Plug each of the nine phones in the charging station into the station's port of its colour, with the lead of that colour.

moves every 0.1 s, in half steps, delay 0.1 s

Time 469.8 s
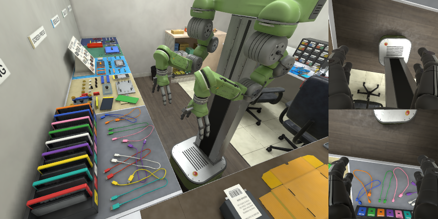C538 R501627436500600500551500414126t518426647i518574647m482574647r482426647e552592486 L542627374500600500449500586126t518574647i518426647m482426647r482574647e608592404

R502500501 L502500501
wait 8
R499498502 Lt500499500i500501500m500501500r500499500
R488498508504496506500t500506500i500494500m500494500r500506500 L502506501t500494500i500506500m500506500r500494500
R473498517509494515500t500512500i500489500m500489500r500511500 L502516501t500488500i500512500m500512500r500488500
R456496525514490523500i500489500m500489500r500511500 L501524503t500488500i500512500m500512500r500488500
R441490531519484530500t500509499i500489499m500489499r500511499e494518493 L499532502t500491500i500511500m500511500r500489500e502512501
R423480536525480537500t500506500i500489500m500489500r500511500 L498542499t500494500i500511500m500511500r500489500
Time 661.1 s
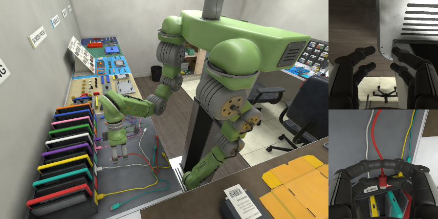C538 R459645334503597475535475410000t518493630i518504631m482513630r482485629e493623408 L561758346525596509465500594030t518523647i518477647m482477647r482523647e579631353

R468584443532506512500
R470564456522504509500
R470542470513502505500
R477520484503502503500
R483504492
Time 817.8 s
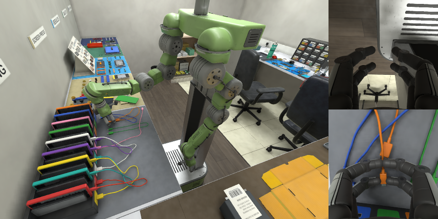C538 R422668418518598510551500414000t519494632i518506632m482512630r482488630e474615455 L562758397525596510465500594030t518523647i518477647m482477647r482523647e580630403

Rt500519484
Rm500474481
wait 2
R502490500
R501478504
R502460517499498506500e513472514 Le502500500
R504444534497496512500
R509436558495494519500
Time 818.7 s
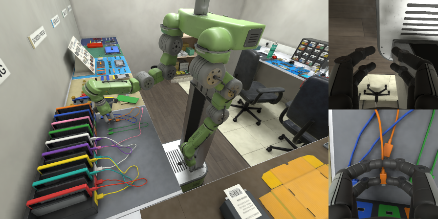C538 R422663419516598510551501414000t519494632i518506632m482512630r482488630e475612457 L562758397525596510465500594030t518523647i518477647m482477647r482523647e580630403

R510436577494492525500
R512438585491490527500
R515450590494490523500e566510557 Le502500500
R523480590499492514500
R533512584503492503500
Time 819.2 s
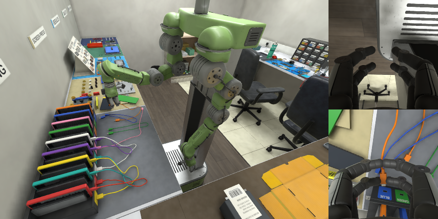C538 R424647438493600504557507418000t519494632i518506632m482512630r482488630e491613471 L562758397525596509465500594030t518523647i518477647m482477647r482523647e580630403

R538538565507492489500
R536552538511492480500
R525558500513492472500
R517558471511494470500
R510552465508498477500
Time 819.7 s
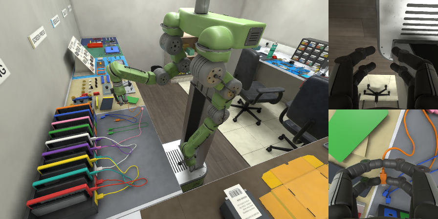C538 R433656451503600509564505423000t519494632i518506632m482512630r482488630e498615477 L562758397525596509465500594030t518523647i518477647m482477647r482523647e580630403

R506546477504498484500
R503534488
R501520496
R502508500
hold
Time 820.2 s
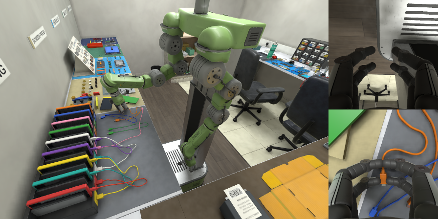C538 R435667446516598513565500424000t519494632i518506632m482512630r482488630e492616473 L562758397525596509465500594030t518523647i518477647m482477647r482523647e580630403

hold
R500500500
Rr500526481
Rt500512489i500481483m500481487r500519487
Rt500498496i500499494m500495496r500505496
Rt500488498i500513498m500507500r500494500
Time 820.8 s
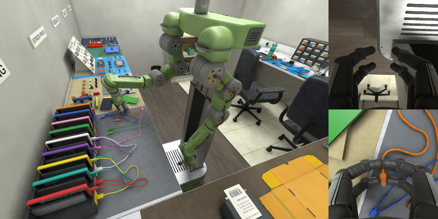C538 R435667446516598513565500424000t519494632i518506632m482512630r482488630e493616473 L562758397525596509465500594030t518523647i518477647m482477647r482523647e580630403

Rt500486499i500515499m500509500r500492500
Ri500515502m500510501r500491501
Rt500495501i500507501m500505501r500495501
Rm500501501
Rr500501500
